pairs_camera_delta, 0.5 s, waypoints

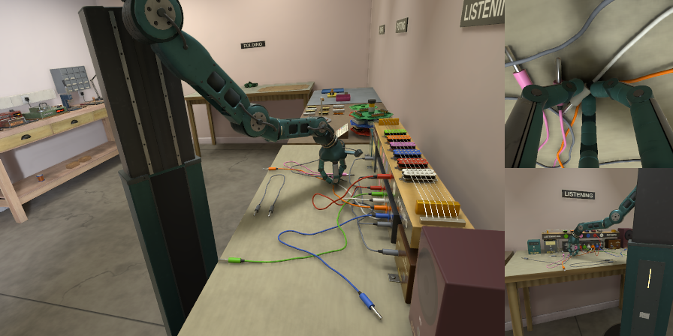R 304 47 1099, 14 90 41, -88 31 -37, 10, tips 0 -16 152, 10 6 149, -11 6 151. Base. Camera 505, -10 -92 -38

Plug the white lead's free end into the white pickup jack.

position x=-7 y=-73 z=-33 rotation rx=+1.1 ry=+3.6 rz=+2.4 grip=-10 thumb thumb_x=+0 thumb_y=+21 thumb_z=-11 index index_x=-16 index_y=-9 index_z=-11 middle middle_x=+21 middle_y=-12 middle_z=-14 | base forward=+0 left=+0 turn_left=+0.0
